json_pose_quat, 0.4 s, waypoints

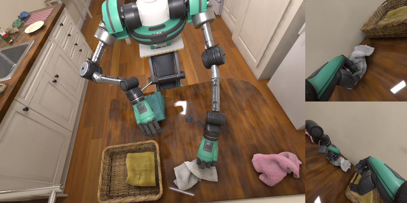R 582 -74 957, 28 17 -95, 91 26 31, 39, tips 15 20 124, 21 74 126, 4 74 126, -13 74 122, -27 77 110. L 705 98 805, 14 -7 -99, -89 43 -16, 3, tips 15 -41 122, 19 -60 125, 4 -59 125, -13 -53 122, -28 -55 109. Base. Camera 853 16 1556, -56 -13 -82, 7 98 -20
{"right": {"position": [0.582, -0.074, 0.957], "rotation": [0.062, 0.588, 0.792, 0.152], "gripper": 0.039, "thumb": [0.015, 0.020, 0.124], "index": [0.021, 0.074, 0.126], "middle": [0.004, 0.074, 0.126], "ring": [-0.013, 0.074, 0.122], "little": [-0.027, 0.077, 0.110]}, "left": {"position": [0.705, 0.098, 0.805], "rotation": [0.042, -0.530, 0.844, -0.068], "gripper": 0.003, "thumb": [0.015, -0.041, 0.122], "index": [0.019, -0.060, 0.125], "middle": [0.004, -0.059, 0.125], "ring": [-0.013, -0.053, 0.122], "little": [-0.028, -0.055, 0.109]}, "base": [0.000, 0.000, 0.000]}

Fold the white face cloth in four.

{"right": {"thumb": [0.015, 0.021, 0.124]}, "left": {"position": [0.675, 0.120, 0.800], "rotation": [0.050, -0.567, 0.819, -0.072], "gripper": 0.000, "thumb": [0.020, -0.072, 0.106], "index": [0.020, -0.039, 0.116], "middle": [0.005, -0.049, 0.121], "ring": [-0.013, -0.054, 0.122]}}
